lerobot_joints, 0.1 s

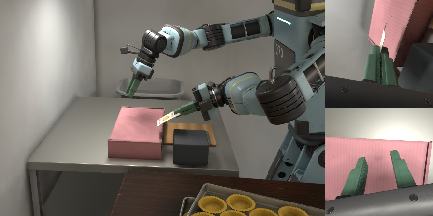R joints 84 -4 -70 47 53 -72 34, 643 37 156, 41 14 -90, 26 -96 -3, 36. L joints 74 48 -99 129 -7 -81 6, 465 185 140, 91 0 -42, -42 1 -91, 0. Torso joints 513. Base. Camera 494 1331 580, 2 -94 -35, -100 -3 3
{"right_j1.pos": 83.9, "right_j2.pos": -4.1, "right_j3.pos": -70.0, "right_j4.pos": 46.8, "right_j5.pos": 52.5, "right_j6.pos": -72.1, "right_j7.pos": 34.0, "right_grip.pos": 33, "left_j1.pos": 73.5, "left_j2.pos": 48.5, "left_j3.pos": -99.3, "left_j4.pos": 129.5, "left_j5.pos": -6.9, "left_j6.pos": -81.5, "left_j7.pos": 6.5, "left_grip.pos": 0, "t1.pos": 513.2, "forward.pos": 0.0, "left.pos": 0.0, "turn_left.pos": 0.0}

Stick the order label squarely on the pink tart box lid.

{"right_j1.pos": 81.9, "right_j2.pos": -0.7, "right_j3.pos": -69.6, "right_j4.pos": 51.8, "right_j5.pos": 53.4, "right_j6.pos": -69.0, "right_j7.pos": 28.1, "right_grip.pos": 30, "left_j1.pos": 73.9, "left_j2.pos": 45.3, "left_j3.pos": -98.2, "left_j4.pos": 125.9, "left_j5.pos": -5.4, "left_j6.pos": -80.9, "left_j7.pos": 5.9, "left_grip.pos": 4, "t1.pos": 513.2, "forward.pos": -0.2, "left.pos": 0.0, "turn_left.pos": 0.0}
